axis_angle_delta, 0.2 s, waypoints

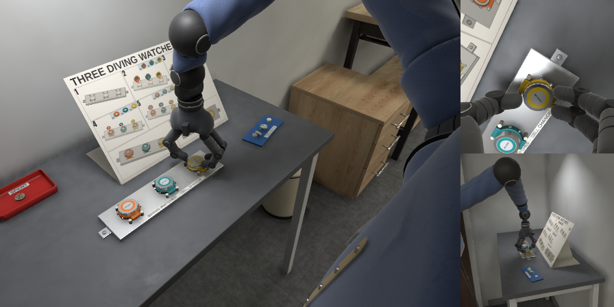R 629 -141 917, 0 1 -100, -89 -46 0, 43, tips 0 -33 159, 15 32 161, -15 32 160. Base. Camera 109 281 1511, 51 -56 -65, -74 -68 0

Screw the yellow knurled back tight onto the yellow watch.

position: 0.0 0.0 -0.1; rotation: -0.01 -0.01 1.00 24.4; gripper: 4.2; thumb: 0.0 0.0 0.0; index: 0.0 0.0 0.0; middle: 0.0 0.0 0.0
base: 0.0 0.0 0.0
